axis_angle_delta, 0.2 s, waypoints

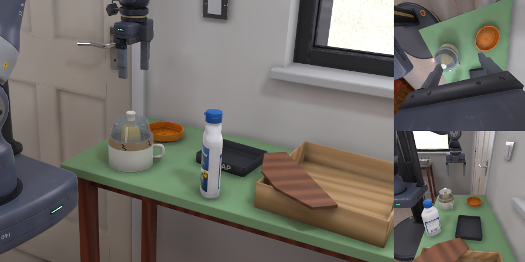R 57 475 938, 0 0 -100, -11 99 0, 89. Base. Camera 867 -544 1277, -48 80 -36, 85 53 4

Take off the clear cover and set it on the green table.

position: 2.9 -4.3 -1.5; rotation: 0.00 0.00 1.00 8.5; gripper: 4.9
base: 0.0 0.0 0.0
